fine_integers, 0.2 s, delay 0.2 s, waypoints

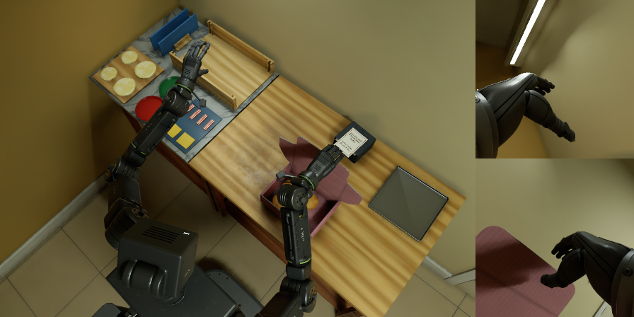R 644 -28 327, 73 -1 -68, 68 -1 73, 44, tips 13 11 105, 17 68 105, 3 68 106, -11 68 102, -23 70 92. L 641 494 403, 88 24 -41, -38 -16 -91, 81, tips 13 10 103, 18 -89 104, 3 -90 105, -11 -90 102, -24 -88 86. Base. Camera 122 -218 1382, 28 34 -90, 67 -74 -7
64388,-2827,32697,17448,17278,7474,4398,1278,1111,10462,1745,6777,10527,335,6760,10559,-1075,6837,10202,-2338,7005,9162,64115,49409,40266,-17056,12277,-8594,8060,1267,1032,10331,1770,-8904,10425,335,-8955,10524,-1052,-9011,10210,-2363,-8795,8569,0,0,0

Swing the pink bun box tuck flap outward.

64568,-2770,31674,17447,17296,7495,3440,1278,1611,10462,1745,6277,10527,335,6160,10559,-1075,6337,10202,-2338,6505,9162,64091,49375,40274,-17069,12287,-8583,8060,1267,1031,10331,1772,-8901,10426,335,-8951,10525,-1053,-9011,10210,-2363,-8792,8571,0,3,-2
